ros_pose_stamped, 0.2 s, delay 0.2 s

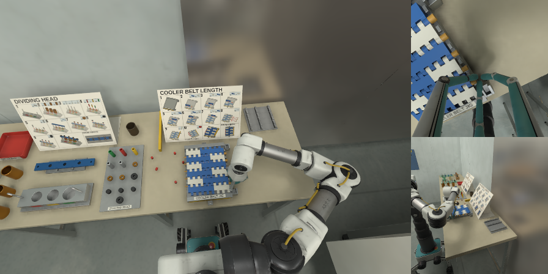R 342 -177 33, 0 0 -100, -87 -50 0, 8, tips 0 -11 200, 9 5 200, -9 5 199. Base. Head -6 60. Camera 68 -19 993, 49 -4 -87, -10 -99 -1
pose: {position: {x: 0.3416, y: -0.1768, z: 0.0329}, orientation: {x: -0.865, y: 0.502, z: 0.000, w: 0.001}}
gripper: {position: 0.0077}
thumb: {thumb_x: 0.0000, thumb_y: -0.0107, thumb_z: 0.1995}
index: {index_x: 0.0089, index_y: 0.0053, index_z: 0.1996}
middle: {middle_x: -0.0085, middle_y: 0.0049, middle_z: 0.1989}
base: {forward: 0.0000, left: 0.0000, turn_left: 0.000}
head: {pan: -0.100, tilt: 1.050}

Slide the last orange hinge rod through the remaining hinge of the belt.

pose: {position: {x: 0.3579, y: -0.1809, z: 0.0613}, orientation: {x: -0.896, y: 0.445, z: 0.001, w: 0.002}}
gripper: {position: 0.0232}
thumb: {thumb_x: 0.0000, thumb_y: -0.0205, thumb_z: 0.1998}
index: {index_x: 0.0169, index_y: 0.0093, index_z: 0.1996}
middle: {middle_x: -0.0192, middle_y: 0.0092, middle_z: 0.2006}
base: {forward: 0.0000, left: 0.0001, turn_left: 0.000}
